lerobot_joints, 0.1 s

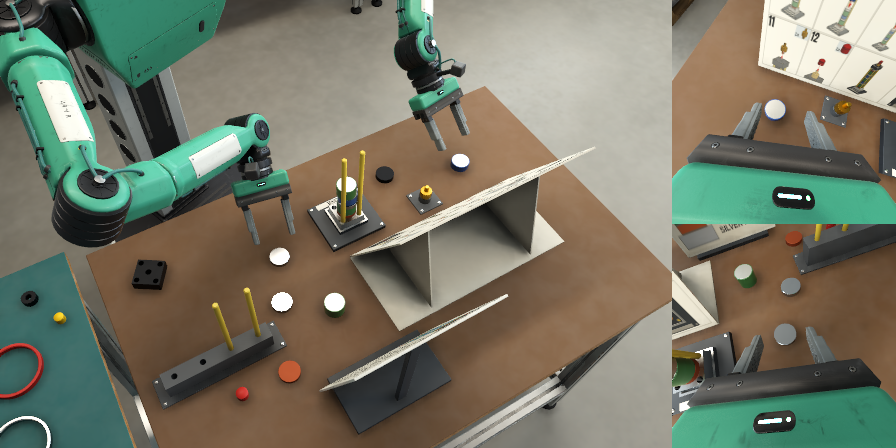R joints 87 24 -117 120 -141 98 134, 533 -129 60, 62 -35 -71, -49 -87 0, 64. L joints 91 59 -116 108 36 -39 -109, 668 310 80, 69 -13 -71, -18 -98 1, 64. Torso joints 605. Camera 1061 -548 1080, -36 42 -83, 76 65 0
{"right_j1.pos": 87.1, "right_j2.pos": 23.6, "right_j3.pos": -116.9, "right_j4.pos": 119.7, "right_j5.pos": -140.7, "right_j6.pos": 98.5, "right_j7.pos": 134.1, "right_grip.pos": 58, "left_j1.pos": 91.4, "left_j2.pos": 59.3, "left_j3.pos": -116.0, "left_j4.pos": 108.4, "left_j5.pos": 35.7, "left_j6.pos": -38.6, "left_j7.pos": -109.3, "left_grip.pos": 58, "t1.pos": 604.6}

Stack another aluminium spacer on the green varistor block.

{"right_j1.pos": 87.1, "right_j2.pos": 23.7, "right_j3.pos": -116.9, "right_j4.pos": 119.8, "right_j5.pos": -140.7, "right_j6.pos": 98.5, "right_j7.pos": 134.1, "right_grip.pos": 58, "left_j1.pos": 89.8, "left_j2.pos": 58.9, "left_j3.pos": -115.8, "left_j4.pos": 106.3, "left_j5.pos": 34.6, "left_j6.pos": -37.2, "left_j7.pos": -108.7, "left_grip.pos": 58, "t1.pos": 604.3}
